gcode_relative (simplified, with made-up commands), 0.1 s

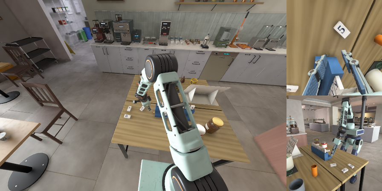R 566 169 103, 33 -20 -92, 85 49 20, 47. Base. Camera 1 146 821, 70 9 -71, 13 -99 0

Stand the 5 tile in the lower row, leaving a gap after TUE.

G91 G1 X1.5 Y7.2 Z-4.6 A-2.4 B-1.3 C2.8 S47.1
